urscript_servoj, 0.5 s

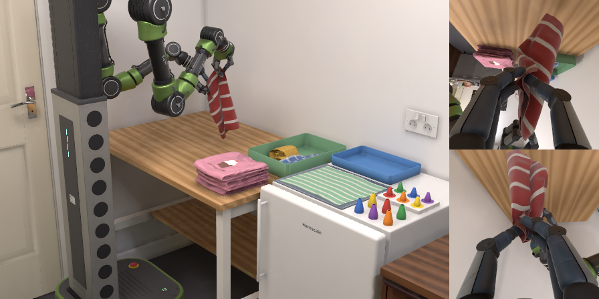R joints -12 6 131 5 -80 -146, 533 -51 367, 23 49 -84, -97 18 -16, 0, tips 0 -8 145, 12 3 147, -12 3 147. L joints -5 -1 117 30 -68 -153, 512 34 271, 1 -72 -70, 100 5 -3, 0, tips 0 7 145, 12 -6 147, -12 -4 147. Torso joints 746. Base. Camera -1126 -2222 956, 58 75 -33, 79 -61 0
servoj([-0.2166, 0.1035, 2.2900, 0.0840, -1.3909, -2.5496]) # right
rq_move(255) # right
set_thumb([0.000, -0.008, 0.145]) # right
set_index([0.012, 0.003, 0.147]) # right
set_middle([-0.012, 0.003, 0.147]) # right
servoj([-0.0827, -0.0123, 2.0394, 0.5266, -1.1845, -2.6753]) # left
rq_move(255) # left
set_thumb([0.000, 0.007, 0.145]) # left
set_index([0.012, -0.006, 0.147]) # left
set_middle([-0.012, -0.004, 0.147]) # left
set_torso([0.746])
set_base([0.000, 0.000, 0.0000])

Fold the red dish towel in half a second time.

servoj([-0.3752, -0.0234, 2.3917, -0.1127, -1.4214, -2.6302]) # right
set_thumb([0.000, 0.024, 0.123]) # right
set_index([0.012, -0.024, 0.130]) # right
set_middle([-0.012, -0.024, 0.130]) # right
servoj([-0.1852, -0.1082, 2.3501, 0.1520, -1.3395, -2.7338]) # left
set_thumb([0.000, -0.026, 0.123]) # left
set_index([0.012, 0.022, 0.131]) # left
set_middle([-0.012, 0.022, 0.131]) # left
